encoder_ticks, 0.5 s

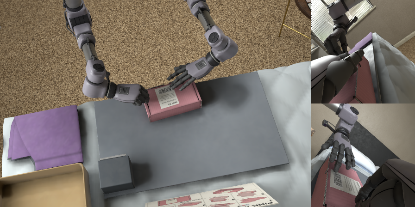R joints -9 2 110 64 -73 -70, 393 -85 794, 20 46 -87, 35 79 50, 0, tips 16 46 124, 21 56 126, 5 49 125, -12 42 60, -27 39 54. L joints -7 4 105 59 -89 -83, 350 120 748, 7 -31 -95, -5 95 -32, 19, tips 55 -104 74, 30 -142 98, 5 -135 118, -20 -144 98, -44 -122 85. Torso joints 540. Base. Camera 1212 -178 2216, -48 8 -87, 31 95 -9
1941,2074,3299,2775,1222,1253,0,16,46,124,21,56,126,5,49,125,-12,42,60,-27,39,54,1970,2098,3242,2724,1036,1105,19,55,-104,74,30,-142,98,5,-135,118,-20,-144,98,-44,-122,85,540,0,0,2048

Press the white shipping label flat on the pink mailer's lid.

1939,2075,3317,2773,1216,1267,0,16,54,120,20,49,123,5,45,122,-12,43,57,-27,40,51,1972,2095,3243,2716,1031,1106,23,55,-105,74,30,-142,98,5,-142,113,-20,-145,98,-44,-122,85,540,0,0,2048
